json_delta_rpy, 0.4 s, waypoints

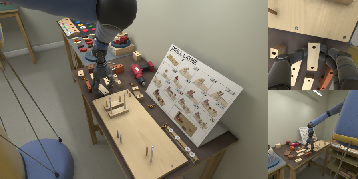R 567 -244 22, 0 0 -100, -100 -7 0, 31, tips 0 -26 176, 15 28 178, -15 27 178. Base. Camera 244 -1098 749, 41 66 -63, 85 -53 0

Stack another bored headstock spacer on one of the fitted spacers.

{"arm": {"position": {"x": 0.8, "y": -19.3, "z": 78.7}, "rotation": {"roll": -0.3, "pitch": -0.3, "yaw": 7.3}, "grip": 0.11, "thumb": {"thumb_x": 0.0, "thumb_y": 20.7, "thumb_z": -8.2}, "index": {"index_x": 0.0, "index_y": -18.5, "index_z": -5.1}, "middle": {"middle_x": 0.0, "middle_y": -18.5, "middle_z": -5.2}}}
